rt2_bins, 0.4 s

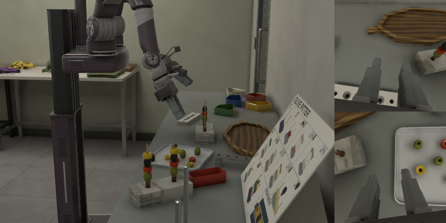R 376 -466 991, 47 -10 -88, -21 -98 -1, 33. L 428 -104 1050, 74 -35 -57, -44 -90 -1, 28. Base. Camera 310 -1877 1347, 1 97 -24, 100 -1 0

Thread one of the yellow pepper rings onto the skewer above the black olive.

0 105 61 105 128 128 83 165 128 128 128 128 128 128 180 128 128 128
